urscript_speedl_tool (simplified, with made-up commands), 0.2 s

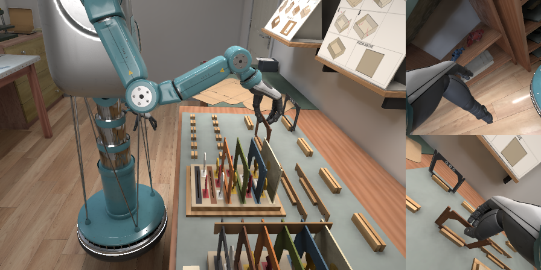R 220 351 753, 6 100 0, 100 -6 6, 13, tips 15 33 125, 21 61 126, 4 61 126. L -305 736 1356, -1 100 0, -97 -1 -22, 96, tips 15 12 123, 21 -106 124, 4 -106 125. Base. Camera 1317, 3 49 87, 100 -5 0

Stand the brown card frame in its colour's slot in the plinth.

right: speedl(in_tool([0.000, 0.000, 0.000, 0.00, 0.00, 0.00]), a=5)
right: rq_move(249)
right: set_thumb([0.000, 0.010, 0.000])
right: set_index([0.000, -0.017, 0.000])
right: set_middle([0.000, -0.010, 0.000])
left: speedl(in_tool([0.000, 0.000, 0.000, 0.00, 0.00, 0.00]), a=5)
left: rq_move(0)
left: set_thumb([0.000, 0.000, 0.000])
left: set_index([0.000, 0.000, 0.000])
left: set_middle([0.000, 0.000, 0.000])
set_base([0.000, 0.000, 0.00])
